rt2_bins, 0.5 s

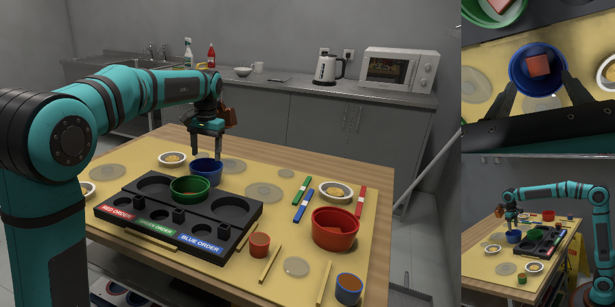R 683 3 113, 0 0 -100, 11 99 0, 75. Camera -148 -383 527, 86 31 -41, 35 -94 2

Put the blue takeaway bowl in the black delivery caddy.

0 128 128 106 128 128 128 82
